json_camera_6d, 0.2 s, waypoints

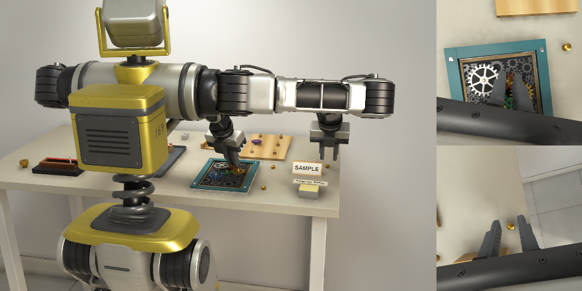R 341 31 1452, 13 73 68, 97 6 -25, 27. L 46 49 1447, 26 72 64, 84 16 -52, 12. Base. Camera 1387, -3 -94 -35
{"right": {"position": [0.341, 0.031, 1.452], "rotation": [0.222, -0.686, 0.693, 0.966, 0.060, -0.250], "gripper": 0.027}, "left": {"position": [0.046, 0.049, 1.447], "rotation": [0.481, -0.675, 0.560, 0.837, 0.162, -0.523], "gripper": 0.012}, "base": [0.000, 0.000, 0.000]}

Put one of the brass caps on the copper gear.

{"right": {"position": [0.341, 0.031, 1.452], "rotation": [0.222, -0.686, 0.693, 0.966, 0.060, -0.250], "gripper": 0.027}, "left": {"position": [0.046, 0.050, 1.447], "rotation": [0.481, -0.675, 0.560, 0.837, 0.162, -0.523], "gripper": 0.000}, "base": [0.000, 0.000, 0.000]}
